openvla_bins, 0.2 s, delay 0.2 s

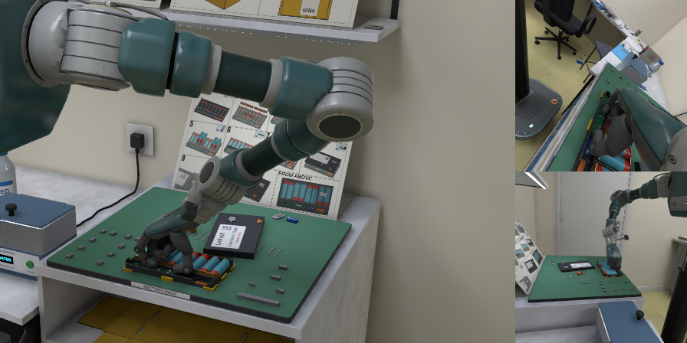R -175 188 1378, -6 94 32, -94 -16 30, 21, tips 17 20 106, 17 69 108, 6 44 74, -10 40 65, -21 38 58. Base. Camera 677, 4 -94 -34

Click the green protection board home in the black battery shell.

121 127 130 130 130 129 46 128 128 128 128 128 128 128 128 128 128 128 128 128 129 129 128 128 128
